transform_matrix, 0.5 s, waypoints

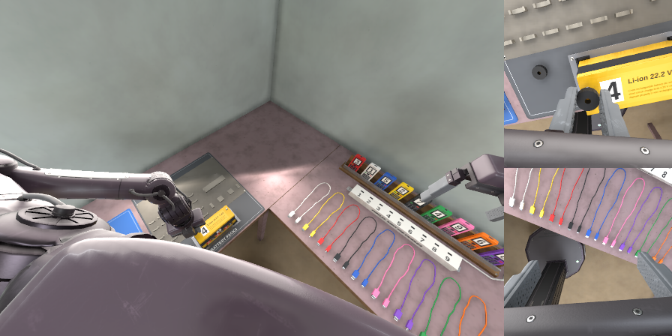R 418 -324 1256, 0 0 -100, 0 -100 0, 110. L 240 297 921, 0 0 -100, 69 -72 0, 25. Base. Head 20 54. Camera 123 25 1609, 54 20 -81, 34 -94 0
right matrix: 1.000 0.000 -0.001 0.418 0.000 -1.000 0.000 -0.324 -0.001 0.000 -1.000 1.256; gripper: 0.110
left matrix: 0.722 0.692 0.001 0.240 0.692 -0.722 -0.001 0.297 0.000 0.001 -1.000 0.921; gripper: 0.025
base: 0.000 0.000 0.000
head: 0.351 0.950

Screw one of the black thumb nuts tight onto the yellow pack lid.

right matrix: 1.000 0.000 -0.002 0.418 0.000 -1.000 0.002 -0.324 -0.002 -0.002 -1.000 1.256
left matrix: 0.705 0.709 0.001 0.239 0.709 -0.705 0.000 0.297 0.000 0.001 -1.000 0.910; gripper: 0.018
